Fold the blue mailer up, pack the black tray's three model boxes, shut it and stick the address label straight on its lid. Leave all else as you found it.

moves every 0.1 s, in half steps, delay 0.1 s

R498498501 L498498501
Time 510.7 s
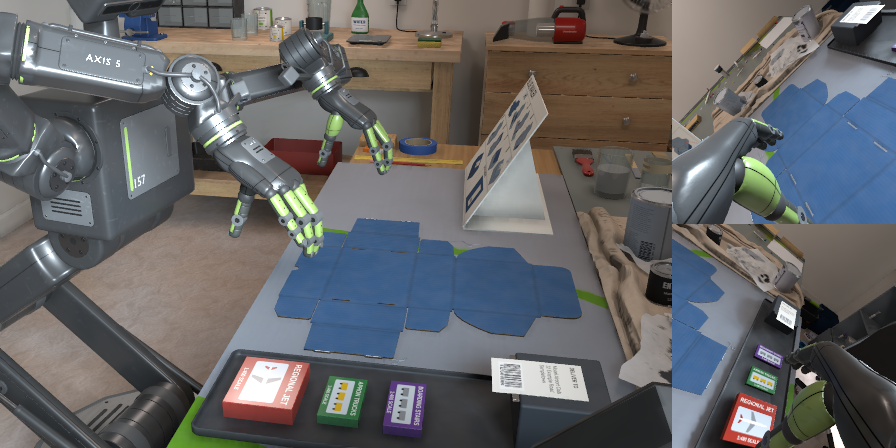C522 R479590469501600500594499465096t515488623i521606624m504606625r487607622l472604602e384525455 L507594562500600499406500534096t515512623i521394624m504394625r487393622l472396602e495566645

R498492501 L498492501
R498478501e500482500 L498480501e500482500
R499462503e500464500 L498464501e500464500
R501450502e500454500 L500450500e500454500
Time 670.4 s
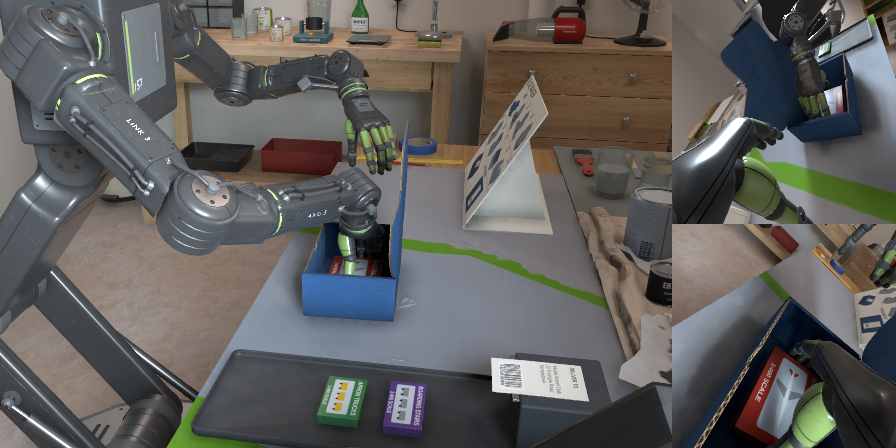C522 R507642544500600500514500599096t515475616i521622614m505617618r488617616l474608600e453582468 L514608604507598484462517591096t515512623i521394624m504393625r487393621l472396602e439579668

R498460499t500503502
R498424499l499504497
R498408499i500498501e518460479
R497412495500502500500t500503501r500498501l499503498e515460478
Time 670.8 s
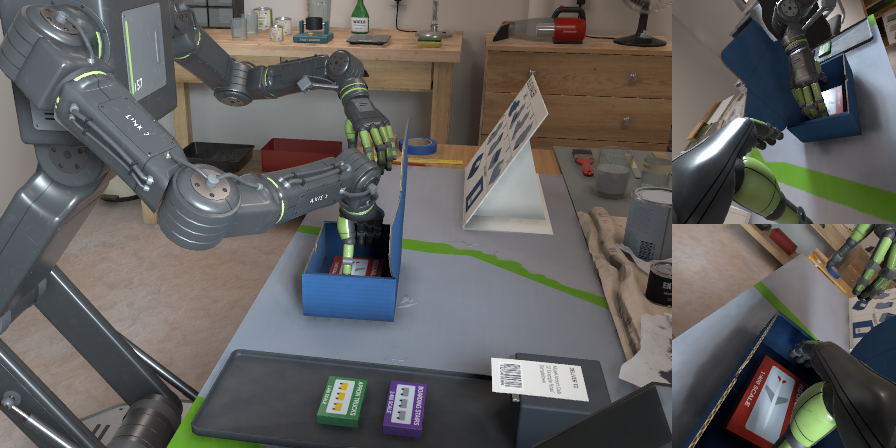C522 R507631544500600500514500599096t515477617i521616618m504617619r488617616l473610598e454579466 L514608604507598484462517591096t515512623i521394624m504393625r487393621l472396602e439579668

R493430479500508500500t500506502i500497501m500499500
R488454460500516502500t500503501i500496503m500496503r500495503l499499501
R482474441500524502500t500503502
R479490429500530500500i500496503m500496503r500495503l500495503
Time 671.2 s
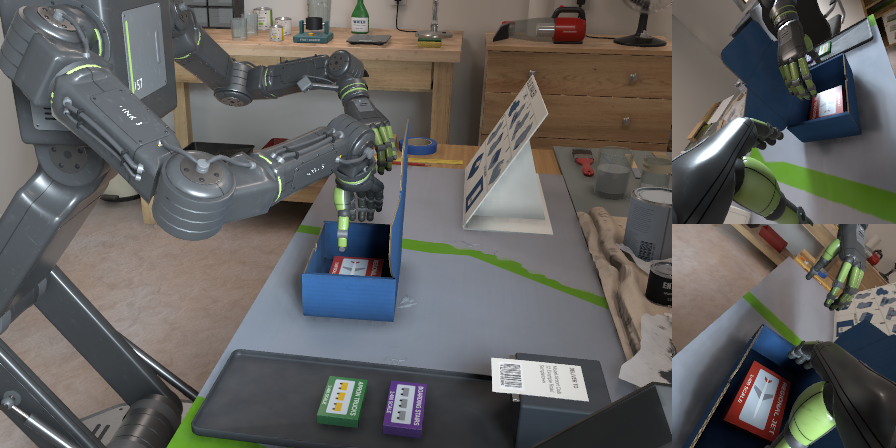C522 R505618538500600500522500598096t515481619i521614620m504614621r488613618l472611598e454572459 L514608604507598484462517591096t515512623i521394624m504393625r487393621l472396602e439579668

R476496424500532500500i500495503m500495503
R476498425500532500500t500504503i500493504m500495503r499495502l500495503
R479498427500532500500m500495502
R481498427500532500500t500505502i500494502m500494501r500495501l500497502
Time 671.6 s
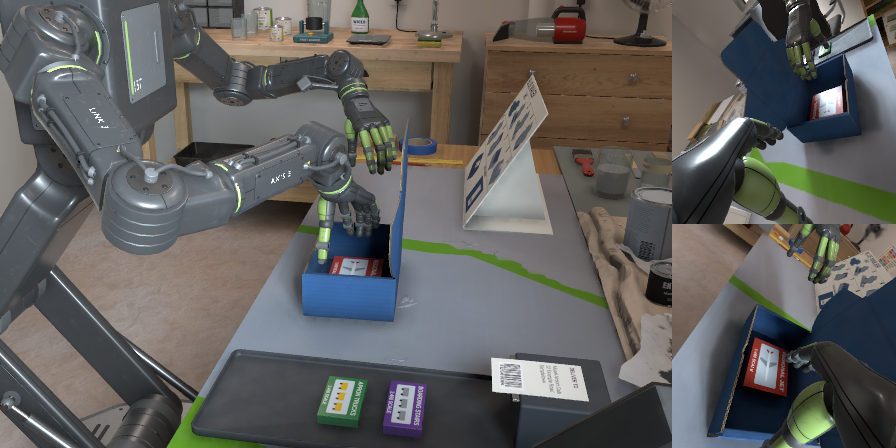C522 R501617522500600500545500589096t515484621i521607624m504609624r487608621l472605601e443571445 L514608603507598484462517591096t515512623i521394624m504393625r487393621l472396602e439579668

R483498428498532500500t500506502i500498501m500498501l500498502
R488498431500534500500t500512503i500496501m500497501r500495500l500497502
R491500434500536500500t500503501i500499500m500496500l500500501
R493500438500538500500t500502501i500497500r500495500l500499500
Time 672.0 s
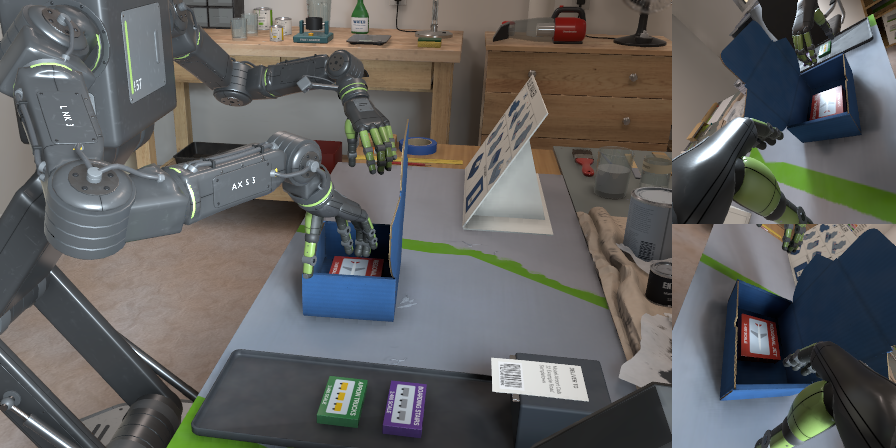C522 R498617507500600500566500575093t515494625i521600626m504604626r487602621l472602604e430568435 L514608603507598484462517591096t515512623i521394624m504393625r487393621l472396602e439579668

R496500439498538500500t500501500m500496500l500498501
R496500441500538500500t500507501i500499500m500499500r500496500l500496502
R496500441500538500500t500516502i500495501m500498500
R498500441500538500500t500501500i500497500m500495500r500496500l500498501
